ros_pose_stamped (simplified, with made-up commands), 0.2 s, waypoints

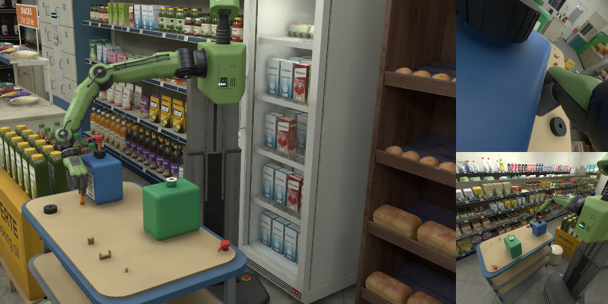R 257 -610 62, 0 0 -100, 94 33 0, 0, tips 15 35 124, 16 56 125, 6 44 74, -10 40 65. Base. Camera 2187 -602 801, -92 27 -29, 28 96 2
pose: {position: {x: 0.2567, y: -0.6095, z: 0.0625}, orientation: {x: -0.578, y: -0.816, z: -0.002, w: 0.000}}
gripper: {position: 0.0000}
thumb: {thumb_x: 0.0152, thumb_y: 0.0351, thumb_z: 0.1239}
index: {index_x: 0.0161, index_y: 0.0559, index_z: 0.1251}
middle: {middle_x: 0.0062, middle_y: 0.0436, middle_z: 0.0735}
ring: {ring_x: -0.0102, ring_y: 0.0403, ring_z: 0.0650}
base: {forward: 0.0000, left: 0.0000, turn_left: 0.000}

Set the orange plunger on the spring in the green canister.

pose: {position: {x: 0.2567, y: -0.6098, z: 0.0632}, orientation: {x: -0.578, y: -0.816, z: -0.002, w: 0.000}}
thumb: {thumb_x: 0.0162, thumb_y: 0.0465, thumb_z: 0.1203}
index: {index_x: 0.0182, index_y: 0.0447, index_z: 0.1206}
middle: {middle_x: 0.0062, middle_y: 0.0436, middle_z: 0.0705}
ring: {ring_x: -0.0102, ring_y: 0.0403, ring_z: 0.0620}
